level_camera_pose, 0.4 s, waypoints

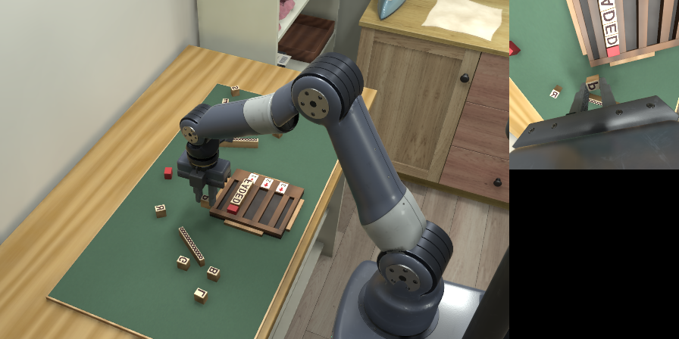R -107 984 913, -1 100 0, 94 1 -35, 23. Base. Camera 1079, 0 70 72, 100 -1 0
R473746478499600500594501465023 B500500500

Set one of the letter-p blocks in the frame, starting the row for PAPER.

R498747493500600500593500463010
